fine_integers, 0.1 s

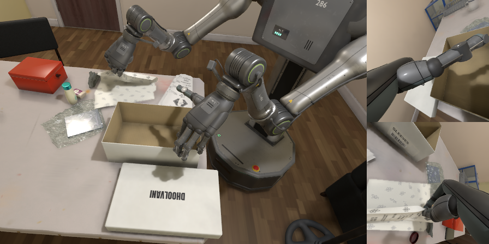R 701 -416 823, 0 -49 -87, 88 41 -23, 0, tips 18 48 149, 20 63 150, 8 54 74, -12 51 66, -26 50 60. L 703 83 877, 0 0 -100, -100 0 0, 82, tips 146 -24 50, 25 -124 148, 5 -124 149, -15 -125 145, -32 -83 130. Camera 997 336 1367, -46 -49 -74, -78 62 7
70125,-41591,82333,14467,24155,-6266,0,1839,4766,14888,2035,6329,15015,753,5365,7438,-1200,5136,6630,-2614,4973,6022,70305,8252,87732,-22211,22212,51,8236,14620,-2413,5048,2506,-12408,14843,470,-12449,14910,-1495,-12528,14466,-3170,-8332,13015

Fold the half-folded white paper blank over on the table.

70224,-41172,82094,13702,23604,-9177,0,1881,6219,14416,2221,4837,14532,754,5291,7500,-1245,5121,6680,-2566,4971,6022,70297,8227,87734,-22218,22210,19,8261,14620,-2413,5040,2506,-12407,14843,470,-12448,14911,-1495,-12528,14466,-2971,-8330,12994
